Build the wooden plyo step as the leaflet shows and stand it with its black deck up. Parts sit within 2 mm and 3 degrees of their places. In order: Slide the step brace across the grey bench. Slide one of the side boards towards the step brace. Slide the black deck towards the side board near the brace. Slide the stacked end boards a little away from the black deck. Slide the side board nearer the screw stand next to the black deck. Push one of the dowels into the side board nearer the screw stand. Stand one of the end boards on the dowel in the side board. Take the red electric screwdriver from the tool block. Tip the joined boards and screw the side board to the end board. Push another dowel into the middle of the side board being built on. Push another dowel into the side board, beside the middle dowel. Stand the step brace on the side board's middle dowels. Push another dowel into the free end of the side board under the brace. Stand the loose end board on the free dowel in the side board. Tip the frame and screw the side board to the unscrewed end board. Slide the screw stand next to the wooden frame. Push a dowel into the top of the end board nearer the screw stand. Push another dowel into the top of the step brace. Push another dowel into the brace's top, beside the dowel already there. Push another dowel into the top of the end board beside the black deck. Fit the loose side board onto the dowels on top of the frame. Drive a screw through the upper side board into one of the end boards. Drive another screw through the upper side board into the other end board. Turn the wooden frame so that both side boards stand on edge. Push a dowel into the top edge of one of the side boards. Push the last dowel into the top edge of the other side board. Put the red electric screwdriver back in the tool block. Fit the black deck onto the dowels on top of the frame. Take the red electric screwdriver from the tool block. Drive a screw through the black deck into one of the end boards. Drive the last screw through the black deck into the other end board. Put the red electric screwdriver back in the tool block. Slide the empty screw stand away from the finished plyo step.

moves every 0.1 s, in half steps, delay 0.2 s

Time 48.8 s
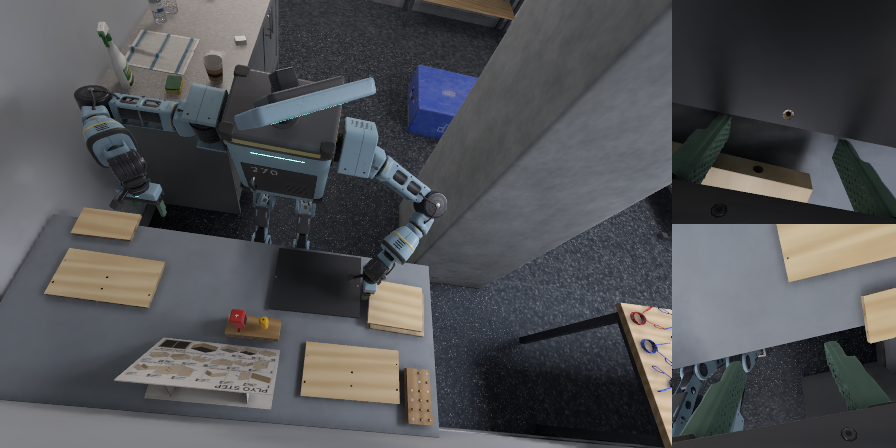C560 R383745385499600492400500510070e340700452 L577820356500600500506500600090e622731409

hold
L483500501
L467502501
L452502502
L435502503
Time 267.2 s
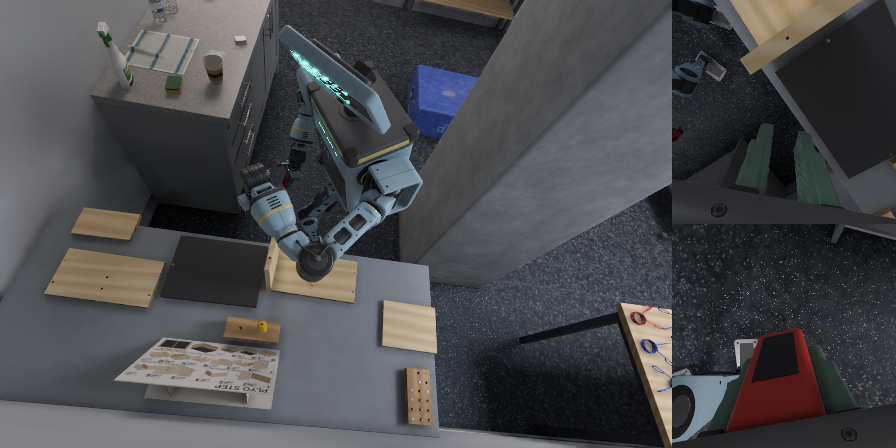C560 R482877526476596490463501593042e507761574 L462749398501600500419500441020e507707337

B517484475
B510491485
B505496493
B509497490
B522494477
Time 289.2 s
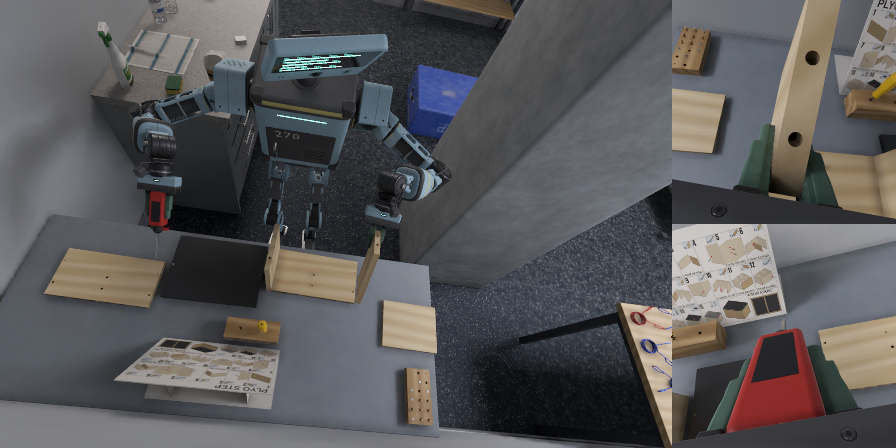C560 R395732374495564424400500506042e361731475 L563731360485569429402500521018e629728437

L414562517525494496500
L416562518526494498500
L416560518526494498500
L420564517524494498500e431508462
L430564514520494496500e445496469
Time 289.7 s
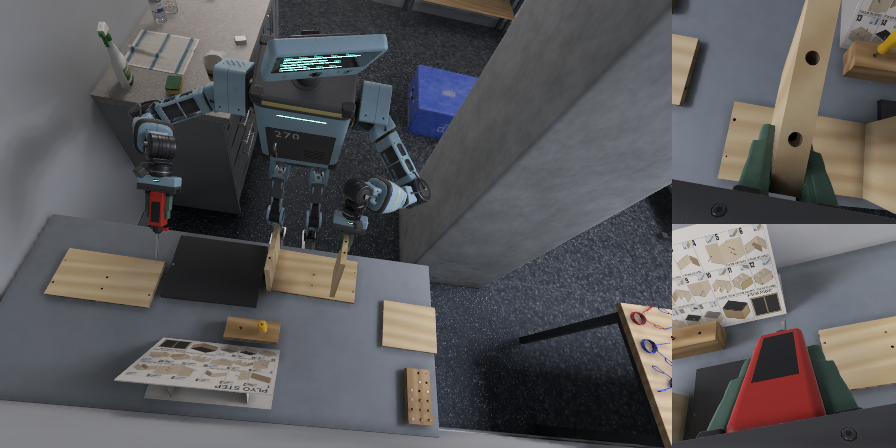C560 R394732374495564424400500506042e361731475 L538749365492586450401499514018e603737419

L459556509511496498500e467506487
L482546504504500499500e487514502
L497526503
L499506502499500502500
hold
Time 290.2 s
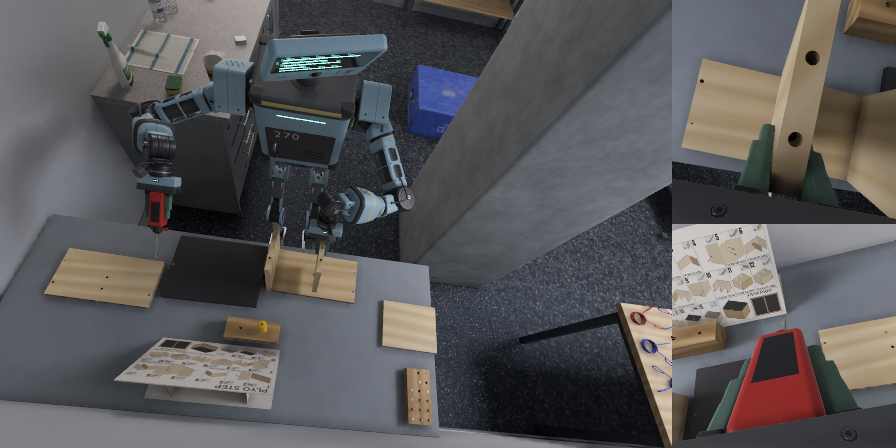C560 R394732374496564424400500506042e361731475 L525765368496593462401500511018e595739415

hold
hold
hold
L503496499
hold
L502496501
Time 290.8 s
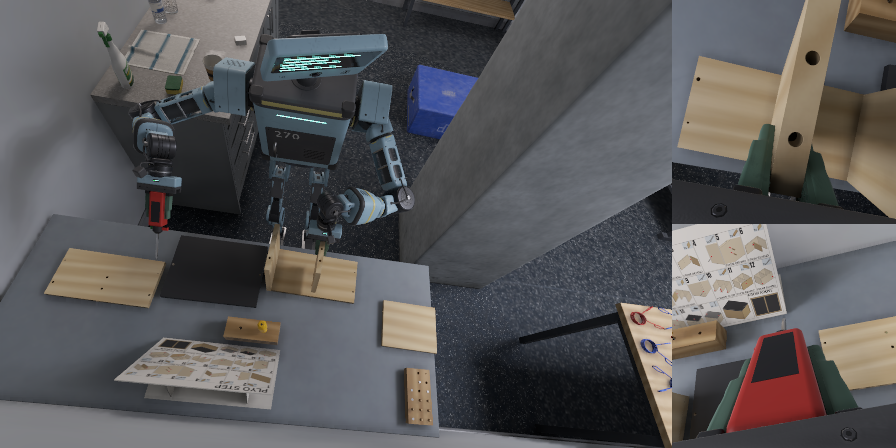C560 R394732374495564424400500506042e361731475 L525765368496593463401500510018e595739416

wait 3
L496506499500500500500
L494512498
L494514498
L494512498
L496508499
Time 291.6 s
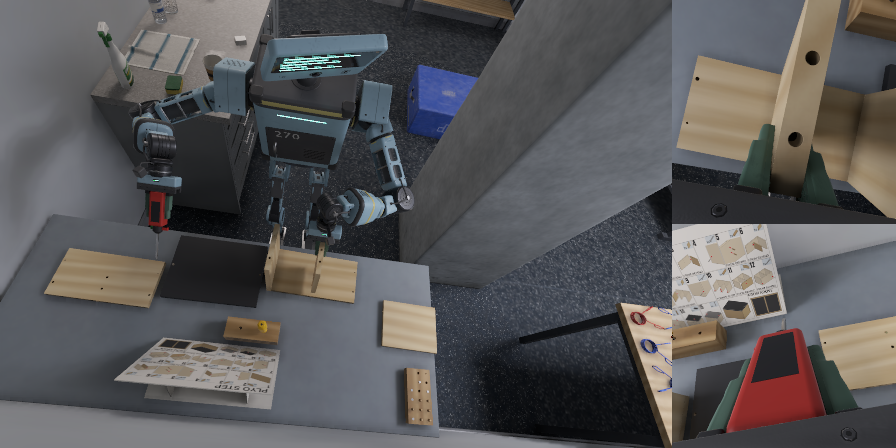C560 R394732374496564424400500506042e361731475 L525767367496593463401500510018e595740416

hold
hold
L497502501
L497506501
L497508501
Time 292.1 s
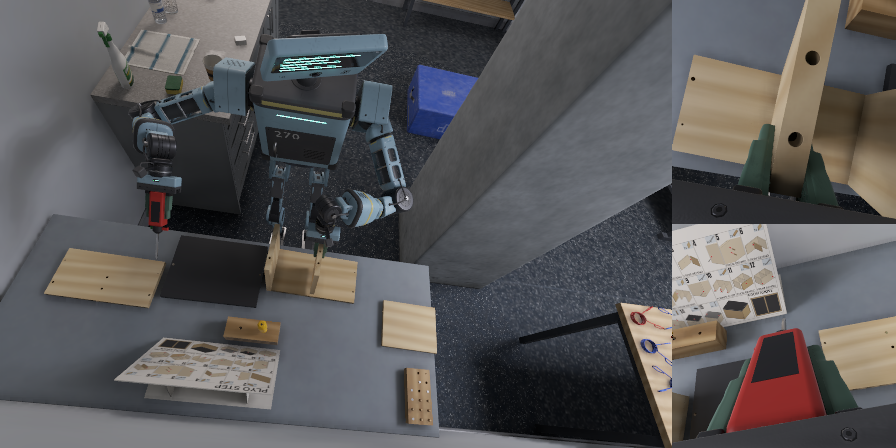C560 R394732374496564424400500506042e361731475 L524769367496593463401500510018e594741416

L500510500
L500512500
L502510501
hold
hold
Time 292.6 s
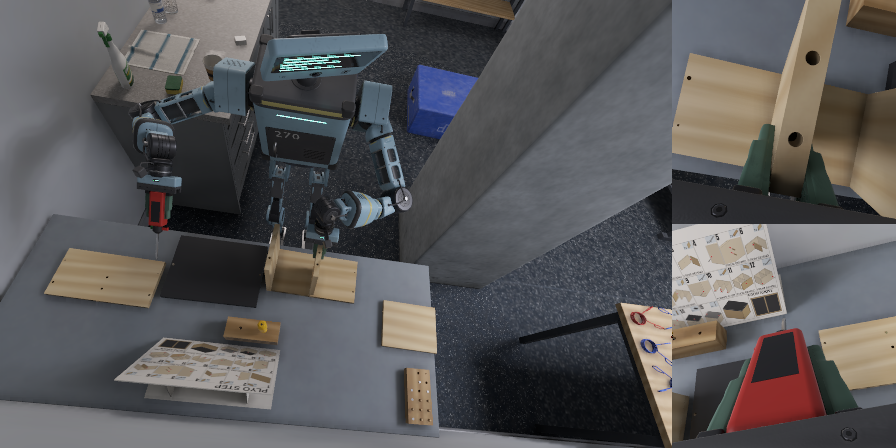C560 R394732374495564424400500506042e361731475 L524772367495593463401499511018e594742417

hold
L498514499
L500526500
L499532502500500500500
L497536501
L496542499
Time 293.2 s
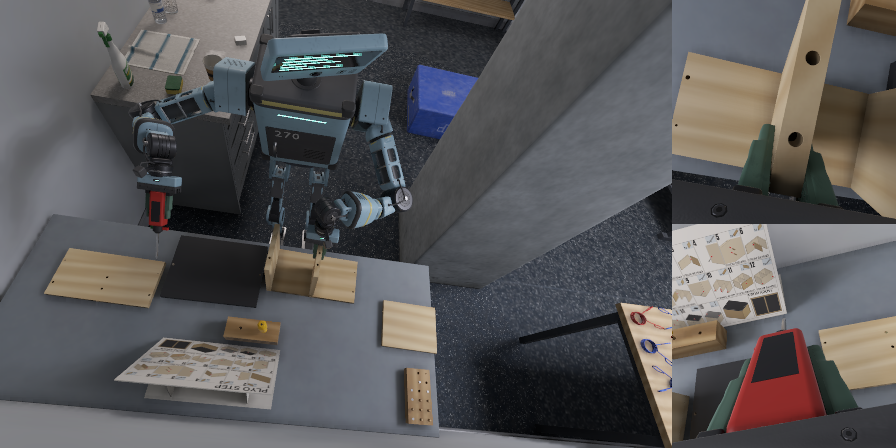C560 R395732374496564424400500506042e361731475 L524774367495592462401499511018e595743418

L498544499
L497542501
hold
hold
L497528501
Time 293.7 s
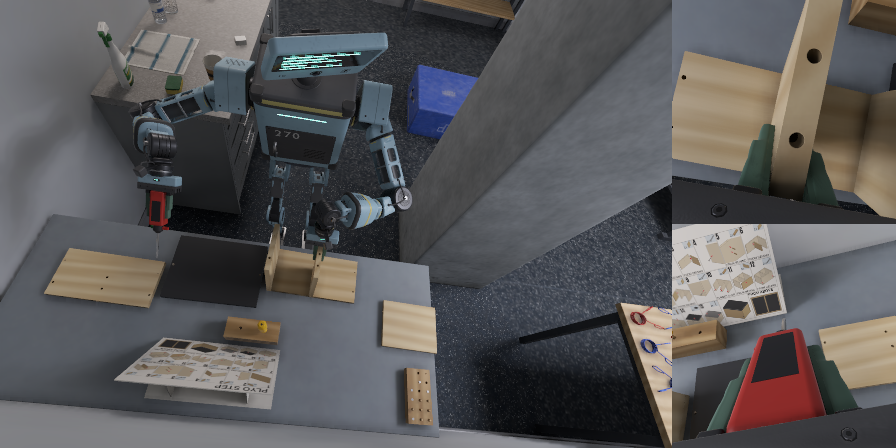C560 R395732374496564424400500506042e361731475 L524777367495592461401499511018e595745419

L497518501
L497506501
L497496501
L497488501
L497486501
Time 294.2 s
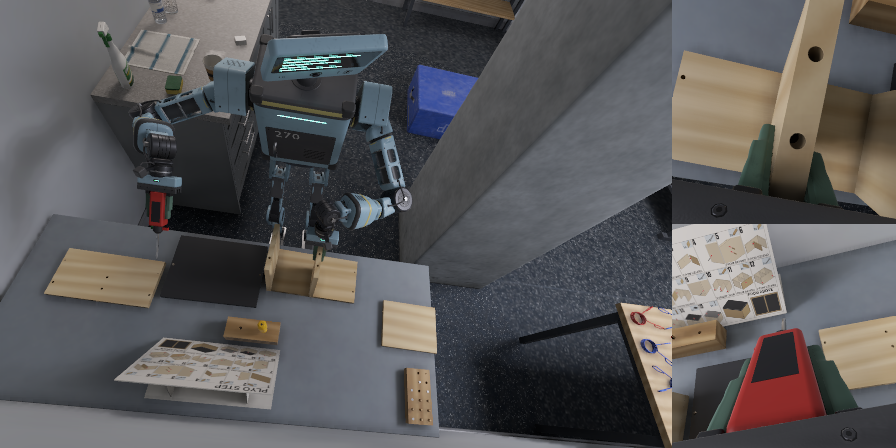C560 R395732374495564424400500506042e361731475 L524777367495592461401499510018e595745419

hold
hold
hold
hold
L499492504
hold
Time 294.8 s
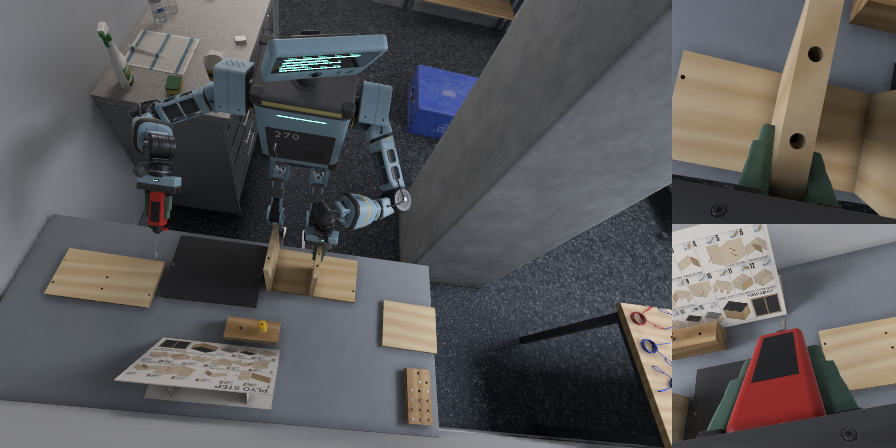C560 R394732374495564423400500506042e361731475 L524776367496593462401500511018e594744418

L499500502
L499510502
L501518503
L501520503
L501528503
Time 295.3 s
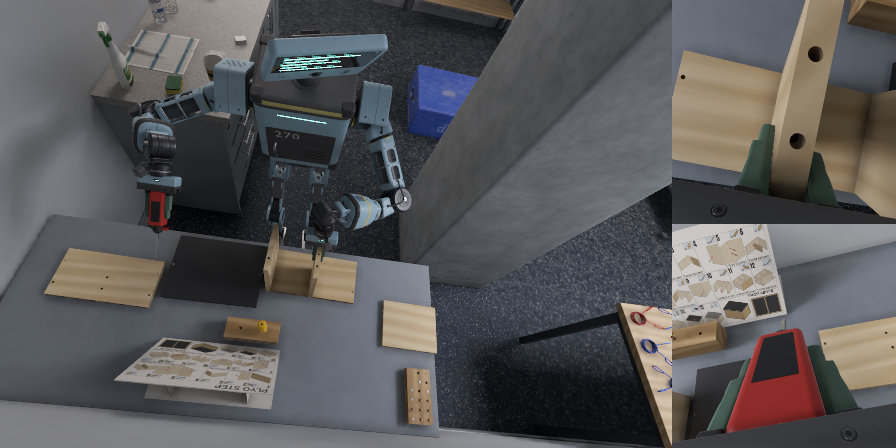C560 R395732374495564423400500506042e361731475 L524777366494592461401498511018e595745419

L501536503503500499500
L501538503
hold
hold
hold
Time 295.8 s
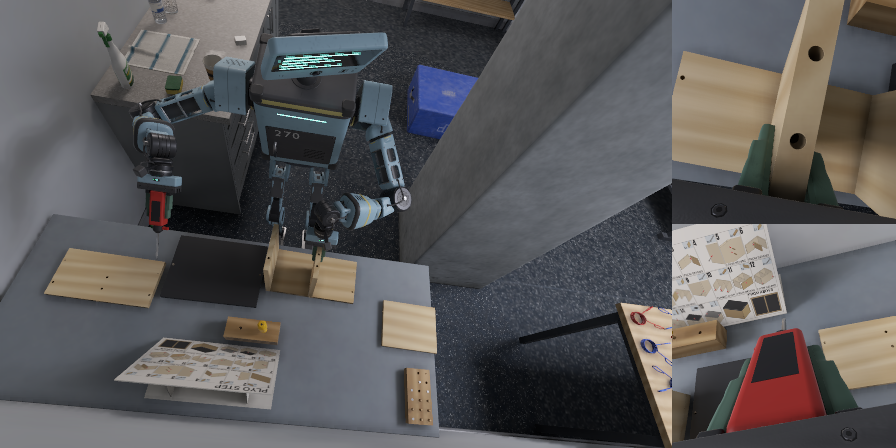C560 R394732374496564424400500506042e361731475 L524777366494592461401498511018e595745419

hold
L501540503
L501544503
L501542503
hold
hold
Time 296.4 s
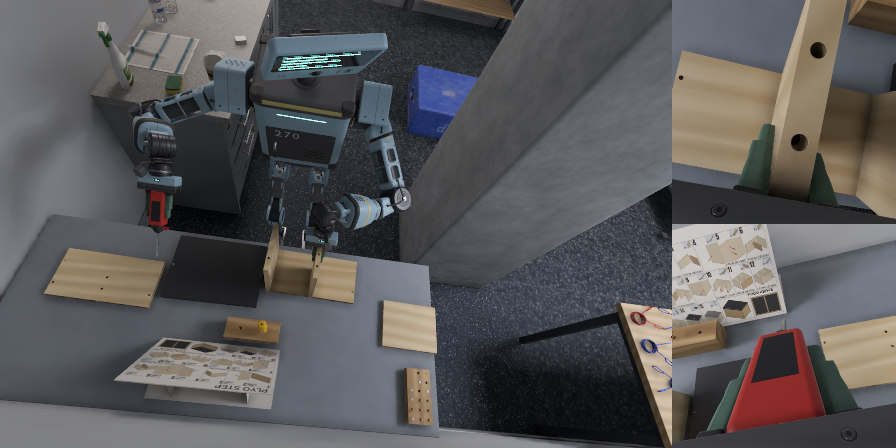C560 R394732374496564424400500506042e361731475 L524778366494592460401498511018e595746419

hold
hold
L501540503
L501544503e500508506
L501544503e501508504
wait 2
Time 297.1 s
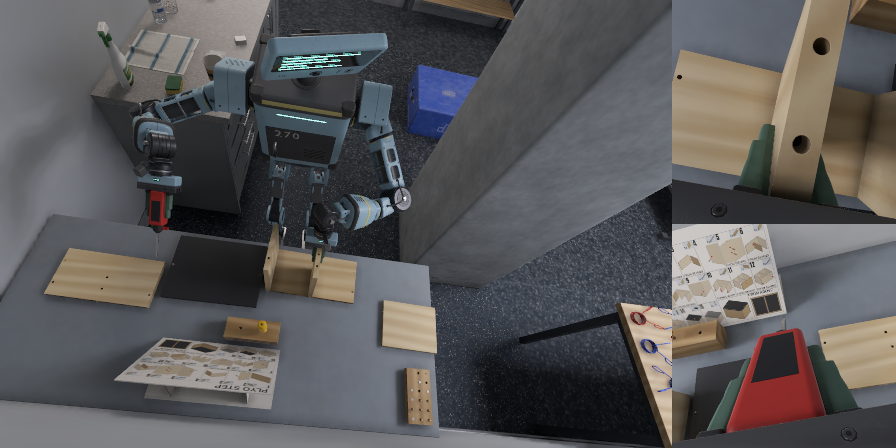C560 R394732374495564423400500506042e361731475 L523780366494592460401498511018e595746419

hold
hold
L501528504
L501522504
L501512504
L501504504
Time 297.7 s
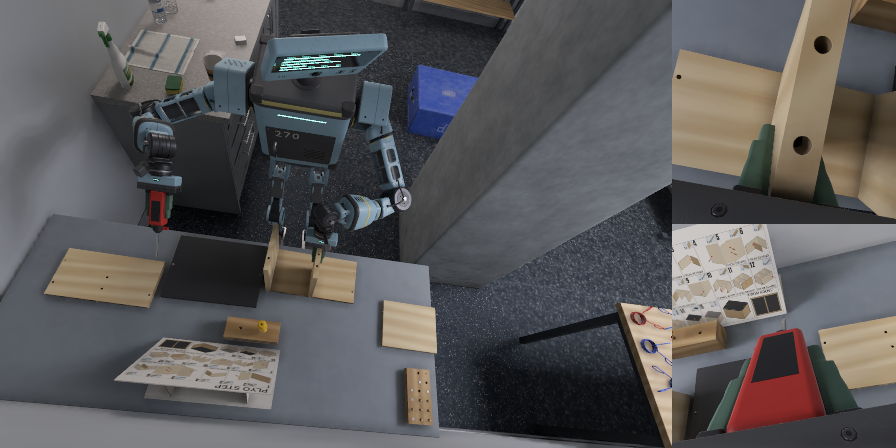C560 R394732374495564424400500506042e361731475 L523780366494592460401498511018e595746419

L501502504
hold
hold
hold
L501512503503500499500
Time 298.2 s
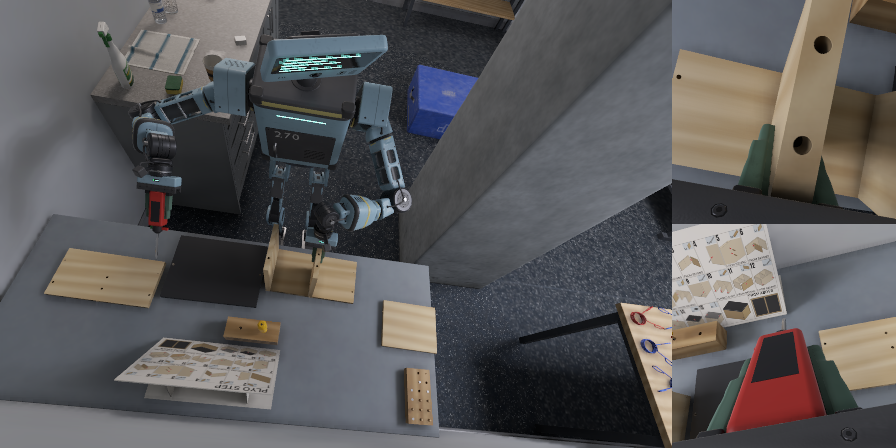C560 R394731374495564423400500506042e361731475 L524780366494592460401498511018e595746419

L499524502
L499534502500500500500
L499544502
L499546502
L499540502502502501500
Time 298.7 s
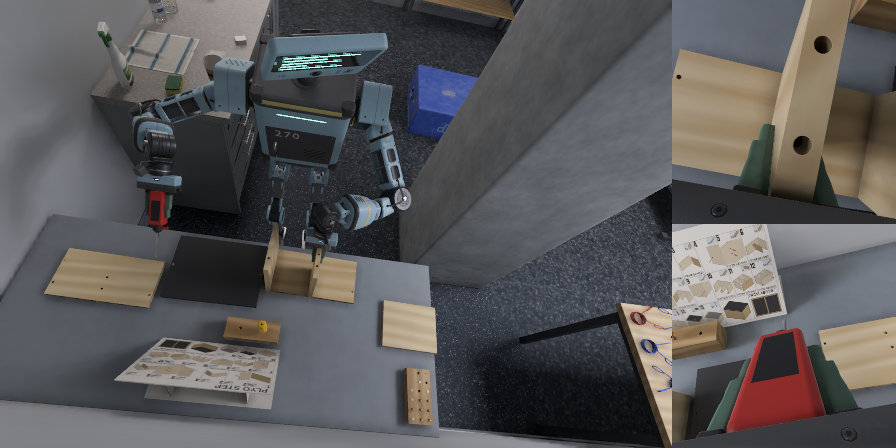C560 R394731374496564423400500506042e361731475 L523780366494591460401498510018e595746420

hold
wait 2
L499542502
L499546502
L499548502
hold
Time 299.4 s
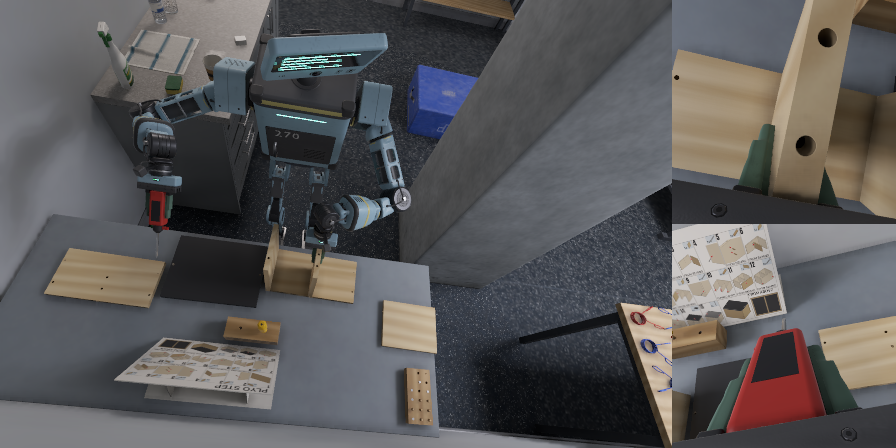C560 R394732374496564423400500506042e361731475 L523782366494591459401498511018e595747420

hold
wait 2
L499536502
L499522502
L499512502
L499504502
